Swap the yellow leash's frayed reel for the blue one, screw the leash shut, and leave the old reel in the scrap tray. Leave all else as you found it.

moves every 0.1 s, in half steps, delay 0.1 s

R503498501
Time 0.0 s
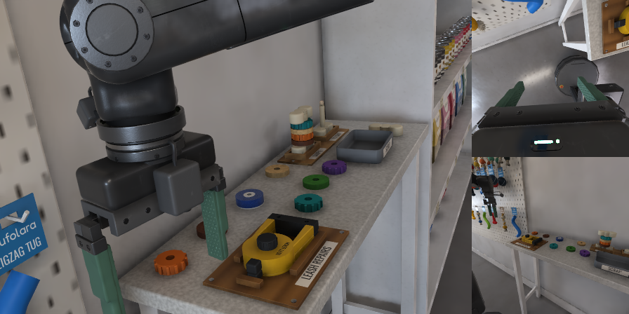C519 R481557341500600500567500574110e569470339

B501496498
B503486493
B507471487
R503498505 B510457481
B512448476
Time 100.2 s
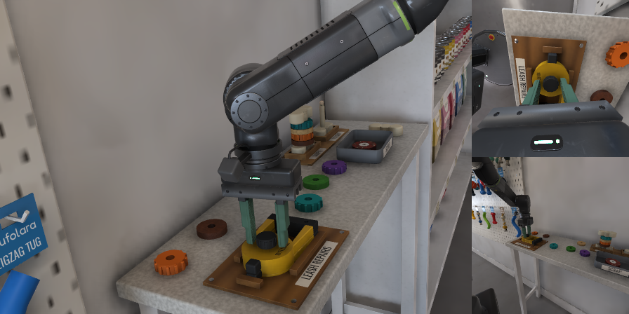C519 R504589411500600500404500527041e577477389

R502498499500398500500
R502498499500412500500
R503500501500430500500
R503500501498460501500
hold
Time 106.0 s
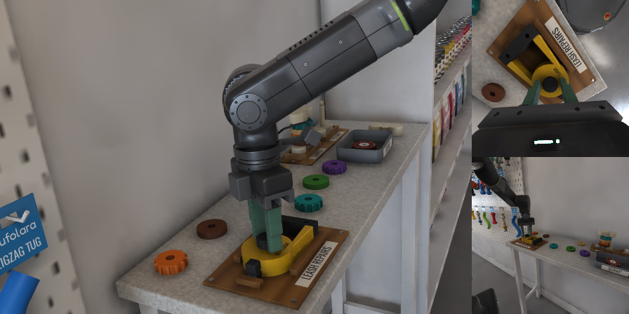C519 R504589411500600500550500413041e577477389

R503498501500394500500
R503498501500394500500
R502498499498394501500
R502500499498394501500
R503500501500394500500
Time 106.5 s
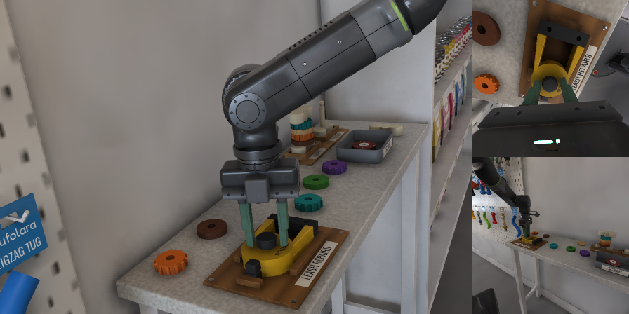C519 R504589410500600499600500492041e577477390

R503498501501394502500
R503498501500394500500
R503498501500394500500
R502500499500392500500
R502498499498392501500
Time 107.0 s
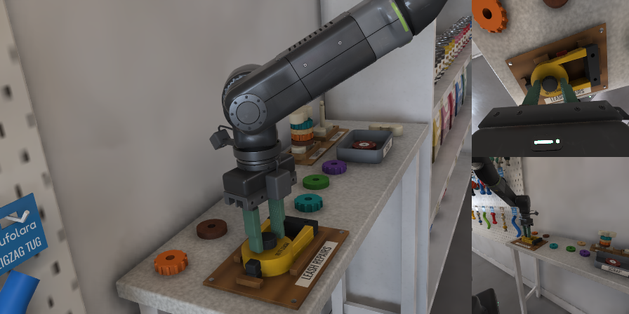C519 R504589411500600500562500578041e577477389

R503498501498394501500
R501498502500394500500
R503498501500394500500
R503500501500394500500
R503500501500394500500
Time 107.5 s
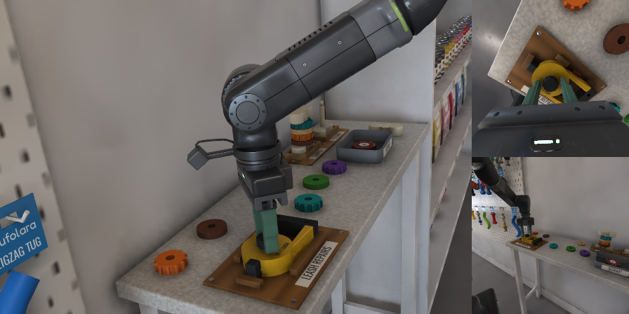C519 R504589411501600500469500595041e577477389

R502498499500394500500
R502498499498394501500
R503498501498394501500
R503498501501394502500
R503498501501394502500
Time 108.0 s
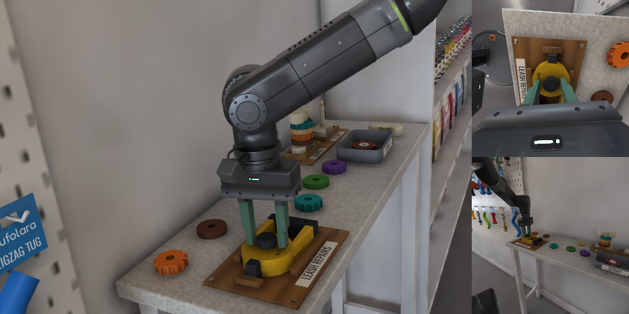C519 R504589411500600500404500528041e577477389

R502498499500394500500
R501500502498402501500
R503500501498420501500
R503498501500446500500
R502498499500474500500
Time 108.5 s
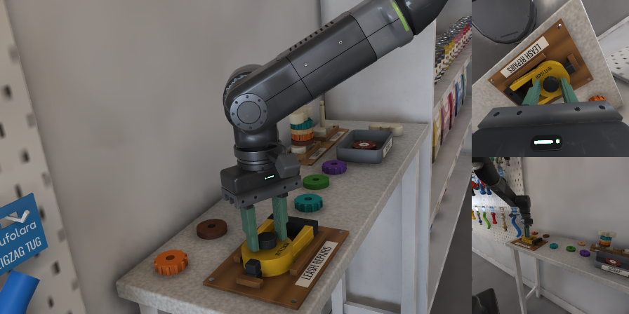C519 R504589411500600500415500447041e577477390

hold
hold
hold
R503498501500502500460
hold
hold
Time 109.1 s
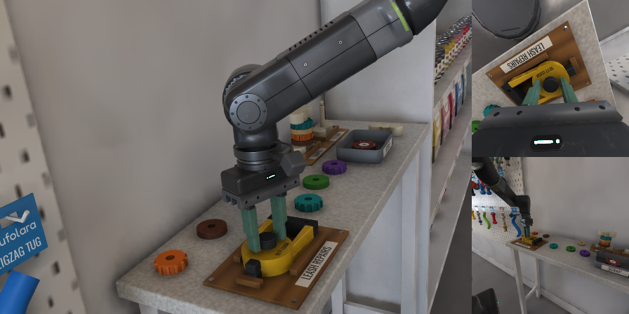C519 R504589411500600500419500442041e577477390

hold
hold
hold
R502498499501514502500
R502498499500538500500
R503498501500566500500
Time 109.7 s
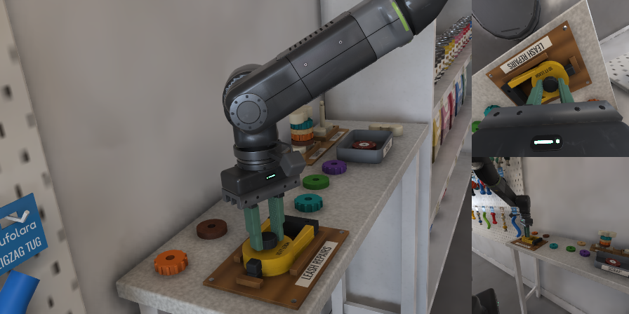C519 R504589411500600500417500445030e577477389

R503498501500588500500
R503498501502602499500
R503498501502606499500
R503498501502606499500
R503500501500606500500
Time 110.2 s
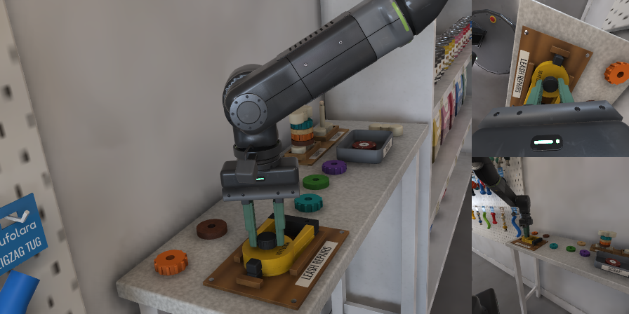C519 R504589411500600500402500521030e577477389

R503500501500606500500
R503498501501608497500
R502498499501608497500
R504498498500606500500
R504500500500606500500
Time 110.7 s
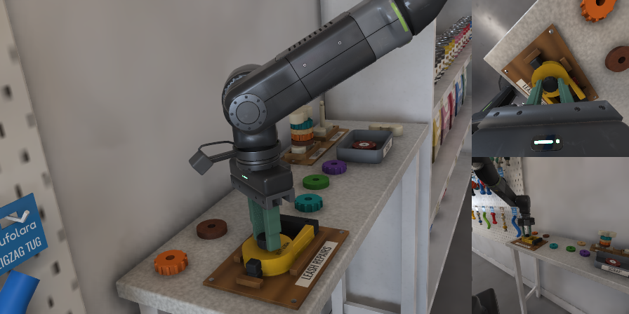C519 R504589411500600500463500593030e577477389

R503498501500606500500
R503498501499606498500
R503498501499606498500
R502500499500608500500
R502500499500608500500
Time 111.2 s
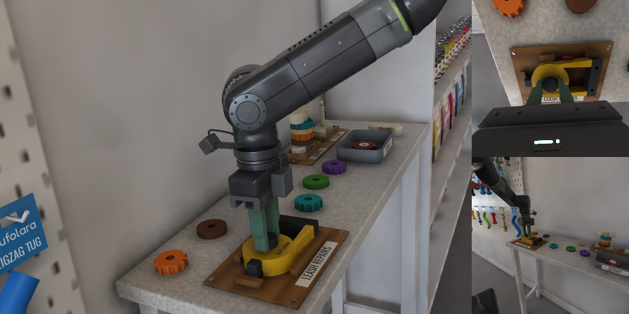C519 R504589411501600500556500583030e577477390

R502498499500606500500
R503498501499606498500
R503498501500606500500
R503500501500606500500
R502498499500606500500
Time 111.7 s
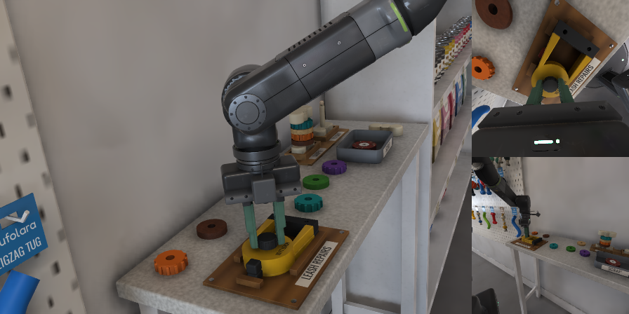C519 R504589411500600500600500500030e577477390

R502498499500608500500
R502498499500608500500
R503498501500606500500
R503498501500596500500
R503498501500580500500
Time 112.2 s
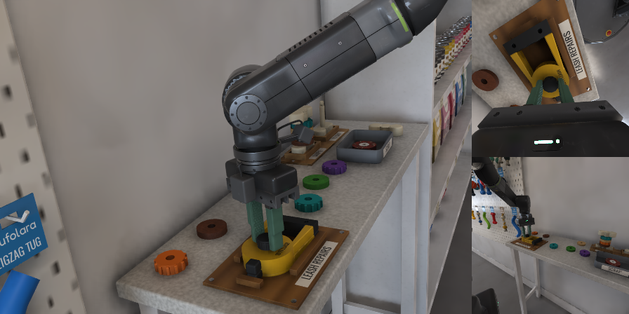C519 R504589411500600500555500417030e577477390

R502498499500554500500
R502498499500526500500
hold
hold
R503498501498500501510
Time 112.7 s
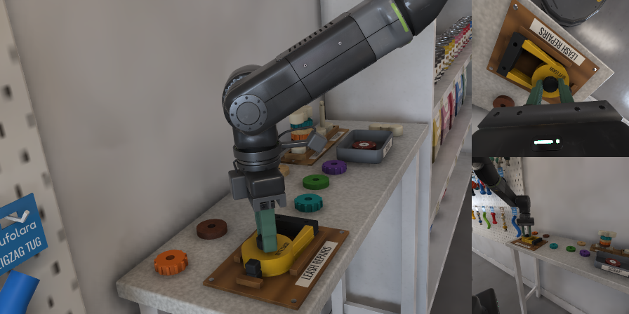C519 R504589411500600500517500401030e577477389

hold
hold
hold
hold
hold
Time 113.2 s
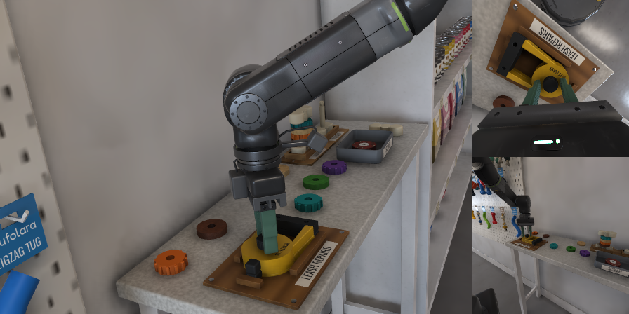C519 R504589411500600499516499401040e577477390

R502500499500496500500
R502500499500474500500
R503498501501446502500
R503498501501420502500
R503498501500404500500
